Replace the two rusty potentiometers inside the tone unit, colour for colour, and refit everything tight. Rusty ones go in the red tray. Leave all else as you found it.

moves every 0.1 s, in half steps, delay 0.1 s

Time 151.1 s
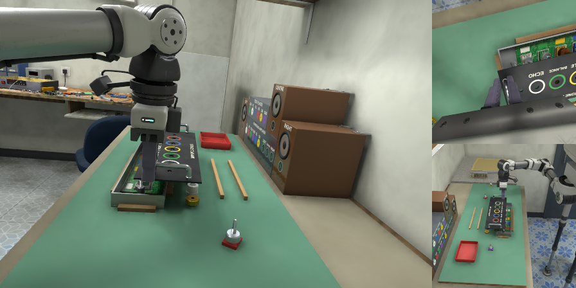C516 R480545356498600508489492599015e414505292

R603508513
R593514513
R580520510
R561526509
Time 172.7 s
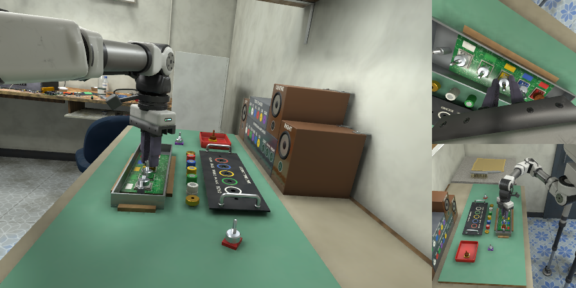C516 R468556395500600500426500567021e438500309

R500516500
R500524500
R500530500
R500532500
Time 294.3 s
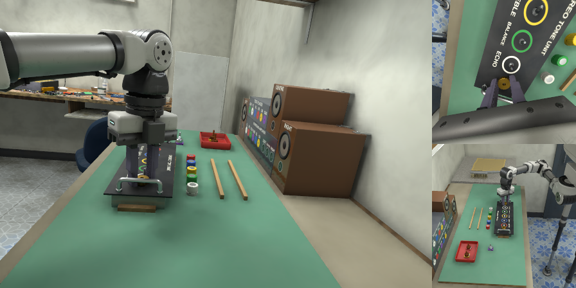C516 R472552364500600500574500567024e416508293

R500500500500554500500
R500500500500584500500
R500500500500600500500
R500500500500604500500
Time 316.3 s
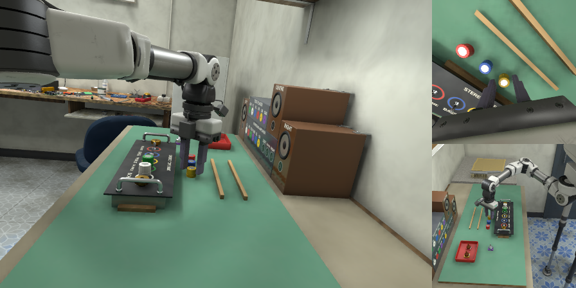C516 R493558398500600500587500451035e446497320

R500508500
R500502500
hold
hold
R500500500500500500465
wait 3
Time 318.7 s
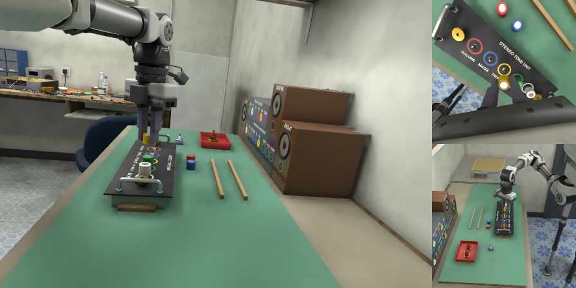C516 R467541394500600500587500451024e433486310

hold
hold
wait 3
R505514504
R510526507
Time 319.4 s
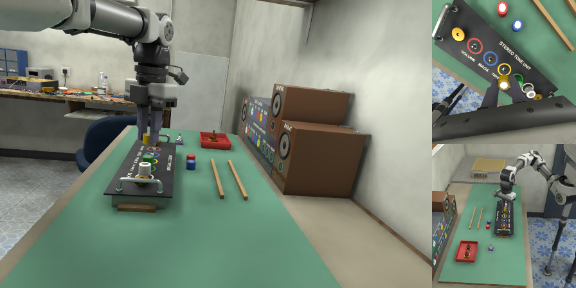C516 R467541394500600500587500451024e433486310

R510530507
R508526503
R503522502
R502518501
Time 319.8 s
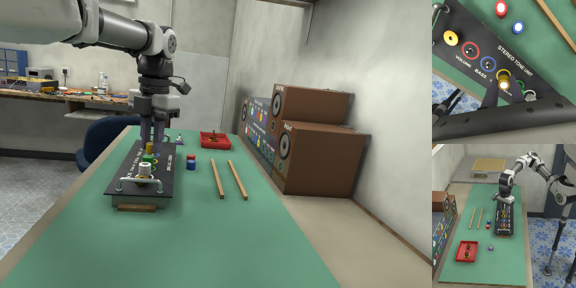C516 R469547396500600500587500451024e435489311

R500516500
R500520500
R502522501
R503524502
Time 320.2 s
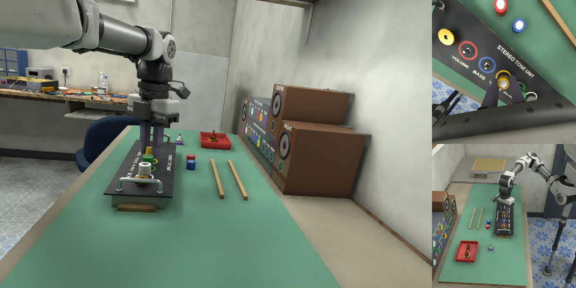C516 R468549395500600500587500451023e435490311

R503530502
R503538502
R503540502
R503536502
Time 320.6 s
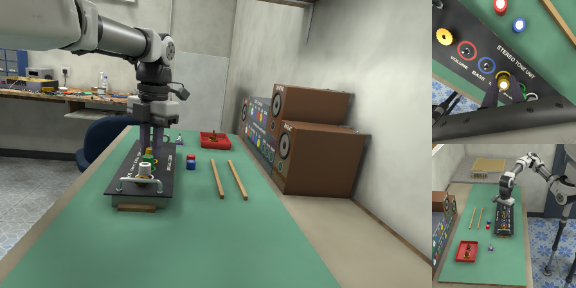C516 R469551395501600500587499450024e435490311

hold
R502524501
hold
hold
R502518501
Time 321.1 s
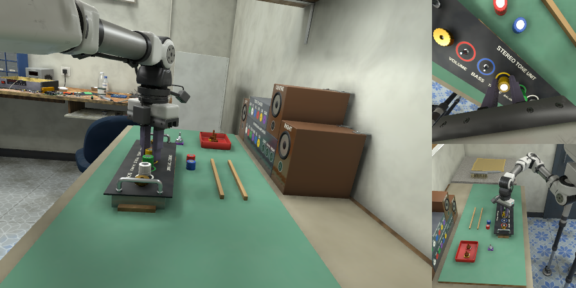C516 R469552395501600500587499451023e436491311

R502510501
R502504501
R502498501
hold
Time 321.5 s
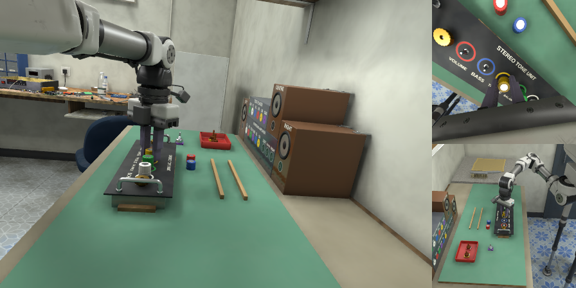C516 R469552395500600500587500451023e435491310

hold
R502498501500500500512
hold
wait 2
R499498502
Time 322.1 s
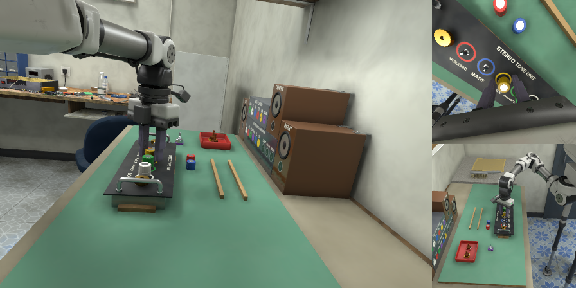C516 R469551396500600500587500451035e435491310

R500492500
R500484500
R500472500
R503464502
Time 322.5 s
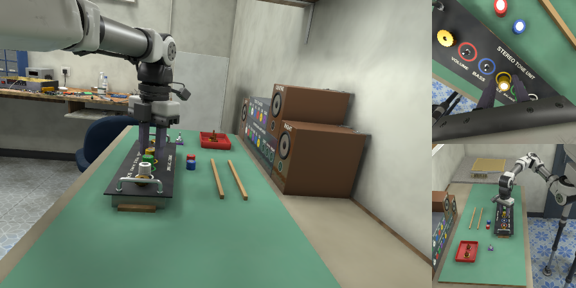C516 R469550396500600500587500451035e435490311

R525476514
R548494529
R565510539e549516545
R571520541e551518551
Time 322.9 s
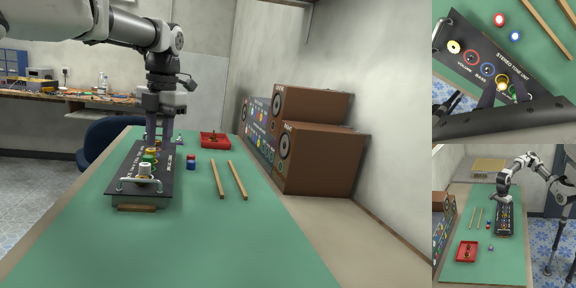C516 R474545399500600500587500451035e438488315

R568524539e545516549
R559524535
R544526525
R528524516
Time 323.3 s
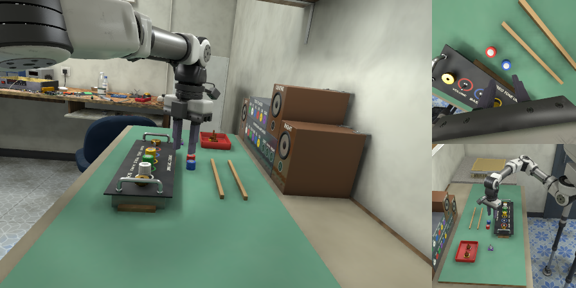C516 R488549407500600500587500451035e448491325

R514514508
hold
hold
hold
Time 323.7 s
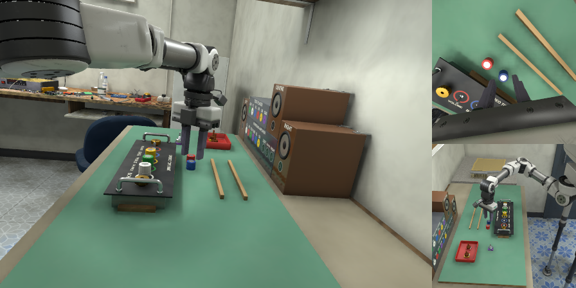C516 R491553409500600500587500451035e451493328

hold
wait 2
R499512502
R500524503
R500528503
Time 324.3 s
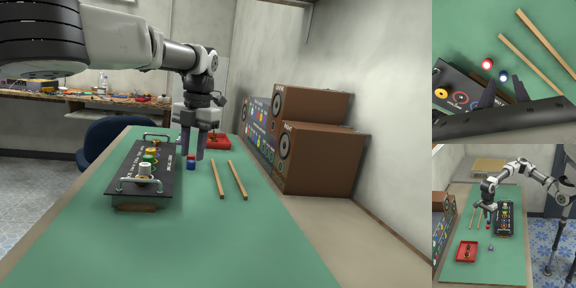C516 R491554410500600500587500451035e451494328

R499528502
R498522499
R500516500
R500508500
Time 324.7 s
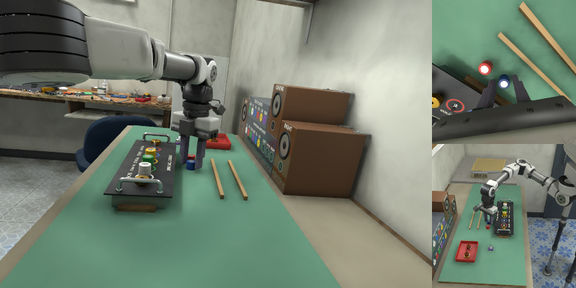C516 R491559410500600500587500451035e451496328

hold
hold
R500500500500500500465
hold
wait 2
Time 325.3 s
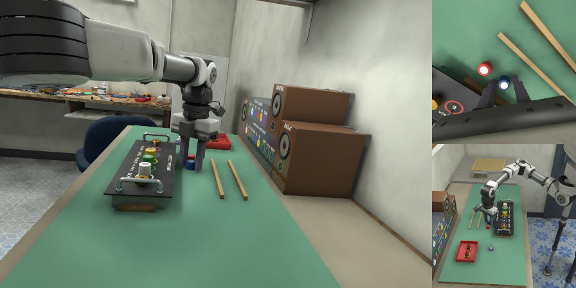C516 R491560410500600500587500451029e451497328

hold
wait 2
R500494500
R498484499
R490468497
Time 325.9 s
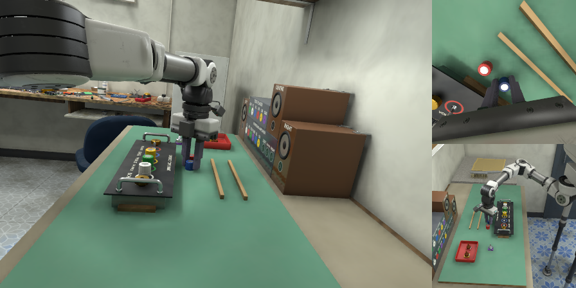C516 R491560410500600500587500451023e451496328

R474452495
R448444493
R424442491
R414448488
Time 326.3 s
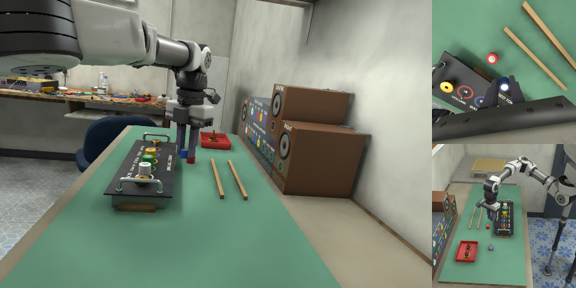C516 R486551409501600500587499451023e448491325

R417458487
R433476489
R453488492
R475496496
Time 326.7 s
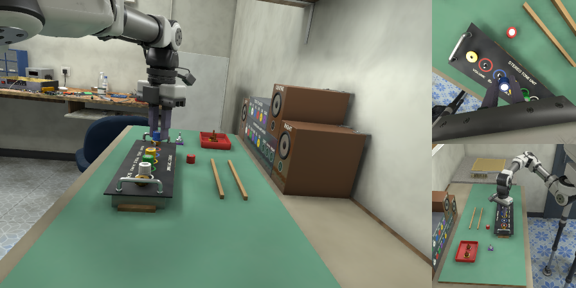C516 R469542406501600500587499451023e441485319

R491500498
R497500500
hold
hold
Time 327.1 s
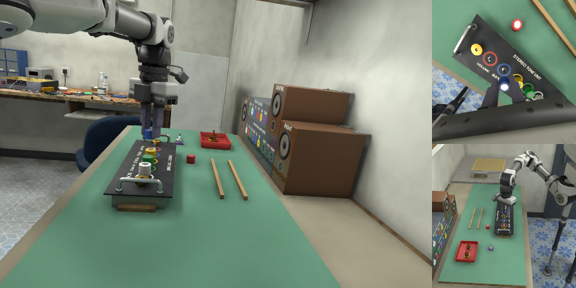C516 R466541406500600500587500451023e440485318

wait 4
R507514508
R513526512
R512530511
R507526508
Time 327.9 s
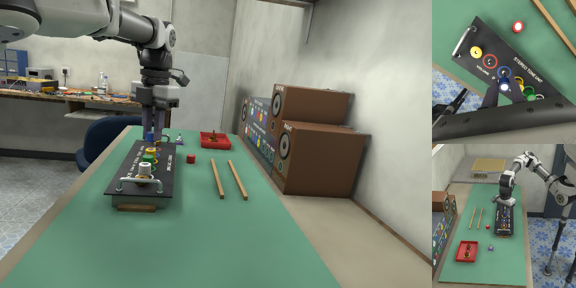C516 R467544407500600500587500451023e442486319

R502522504
R502518501
R500516500
R502520501
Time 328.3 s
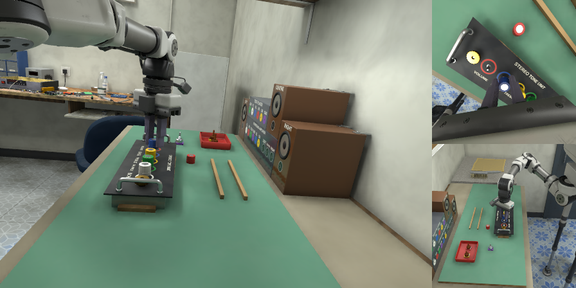C516 R468548408500600500587500451023e443487320

R502524501
R502524504
R502524504
R502530504
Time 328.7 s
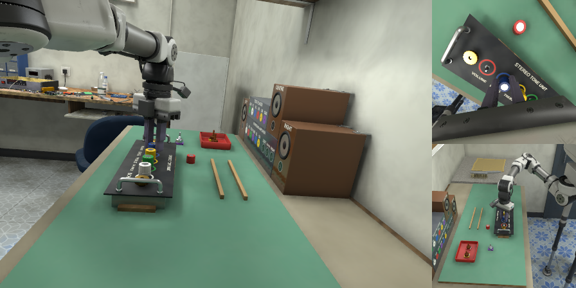C516 R468550408500600499587499451023e443488320

R502532504
R502534504
hold
hold
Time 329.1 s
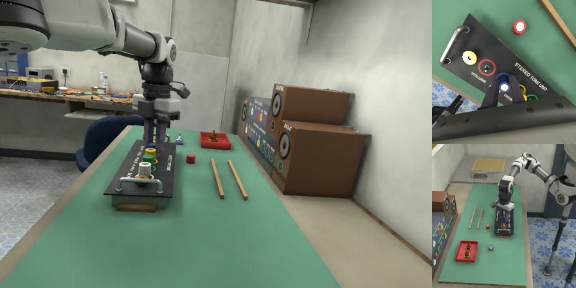C516 R468551408501600499587499451023e444488320

hold
R502522504
R502510504
R502504504
R502498504
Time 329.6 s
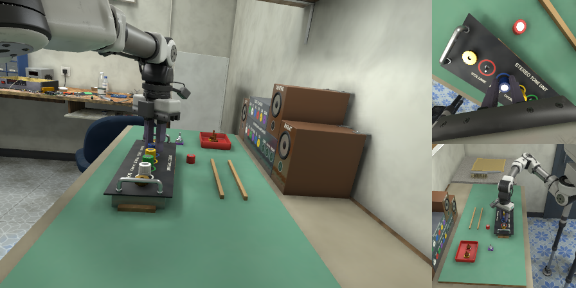C516 R468551408500600499587499451023e443488320

R502496504
hold
hold
R502496504502500501512
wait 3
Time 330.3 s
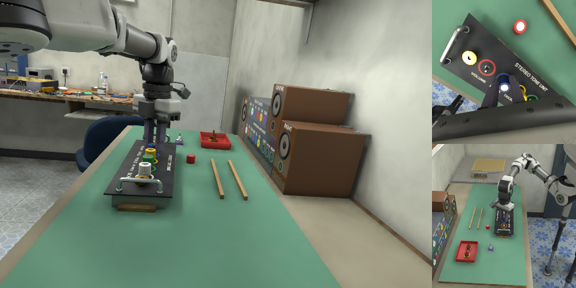C516 R468551408500600499587500451027e443488320

hold
hold
R500496500
R500488500
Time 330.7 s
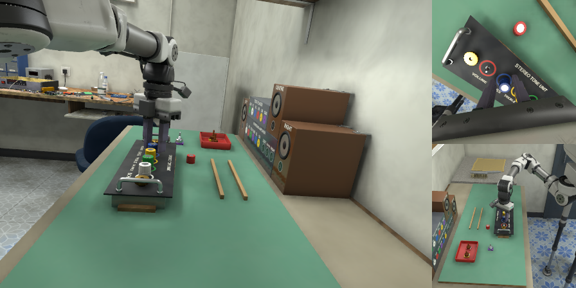C516 R468550408500600500587500451035e443488320

R500478500
R500466500
R512470507
R536490519
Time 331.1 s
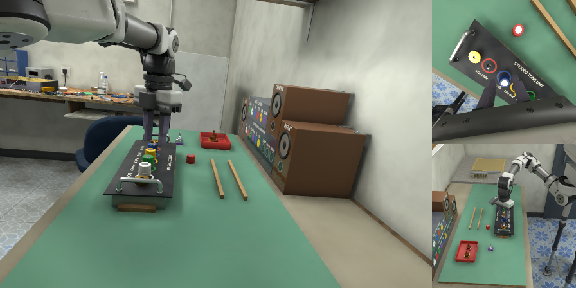C516 R468544408500600500587500451035e443486320

R556512532
R567522538
R567526538
R562528534
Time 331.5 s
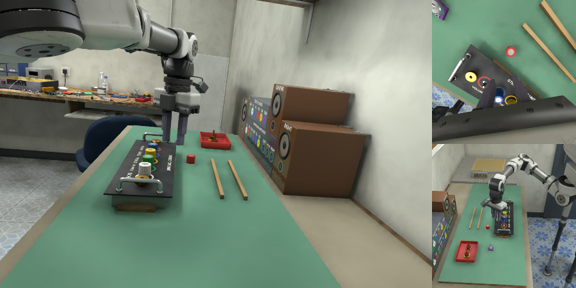C516 R480547415499600500587500451035e448487328

R551526529
R537522521
R523516512
hold
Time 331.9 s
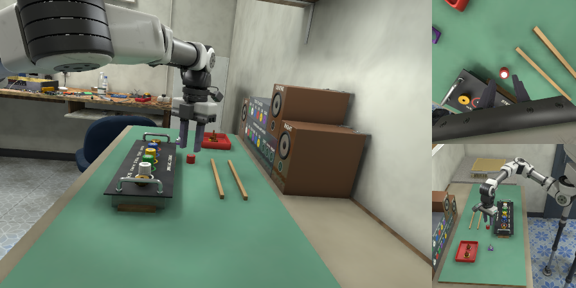C516 R490552421499600500587500451035e454491336

hold
R500500500
hold
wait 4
R499512502
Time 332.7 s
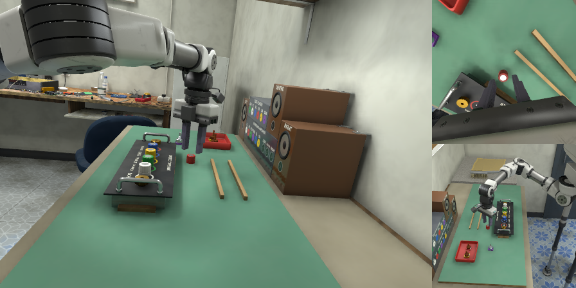C516 R490553421500600500587500451035e455492337

R498522503
R499528504
R500528503
R500522500
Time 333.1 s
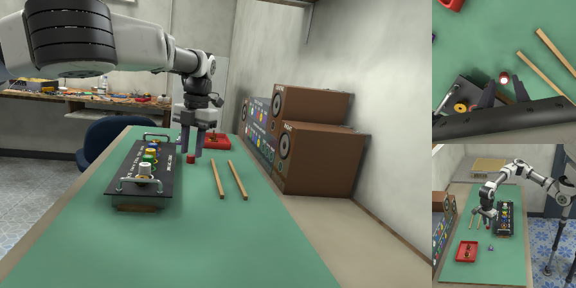C516 R490556421500600500587500451035e456493337

R501516498
R500508500
hold
R500500500
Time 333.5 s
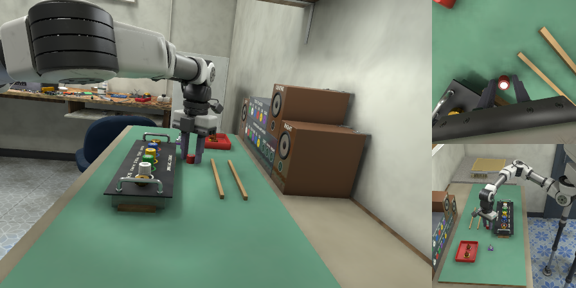C516 R490560421500600500587500451035e456495337

hold
R500500500500500500465
R500500500
hold
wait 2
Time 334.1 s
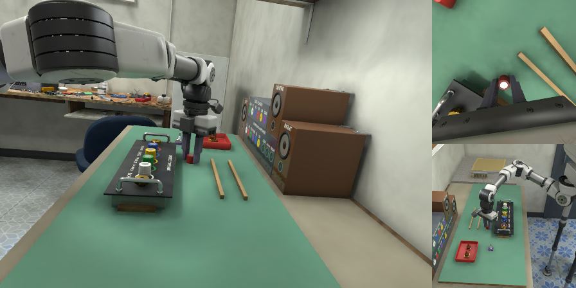C516 R490560421500600500587500451023e456495337

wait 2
R500494500
R497484500
R487470498
R469456494
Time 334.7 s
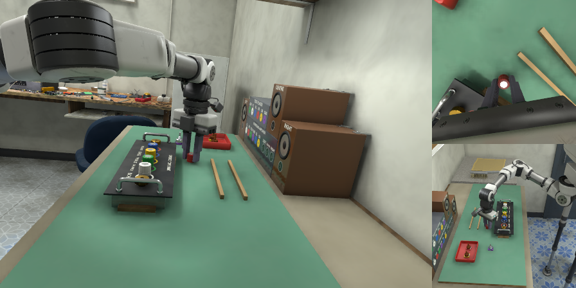C516 R490559421500600500587500451023e456494337

R444446491e480474477
R426442489
R417448487
R420458487
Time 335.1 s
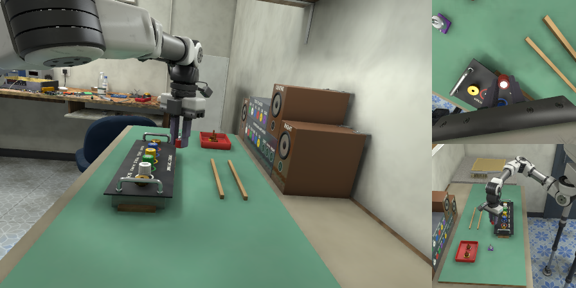C516 R479548420500600500587500451023e452489332

R436472489
R453484492e494504485
R475494496e502514491
Re502510497
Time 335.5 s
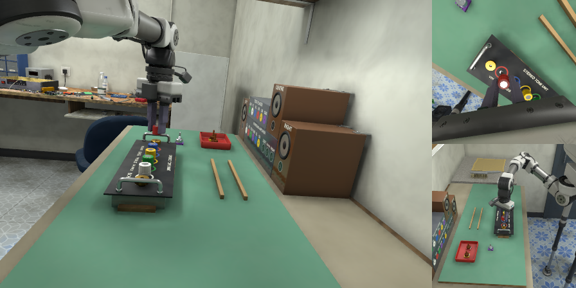C516 R465541417500600500587500451023e447485328

hold
hold
hold
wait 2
R502514501
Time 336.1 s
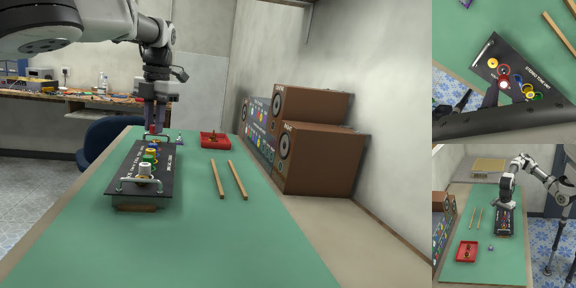C516 R465541417500600500587500451023e448486328

R503526502
R505530504
R502526504
R502522501
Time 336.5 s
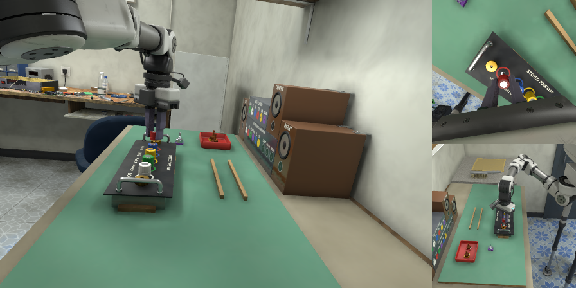C516 R465546418500600500587500451023e449488328

R500516500
R500514500
R500514500
R500514500
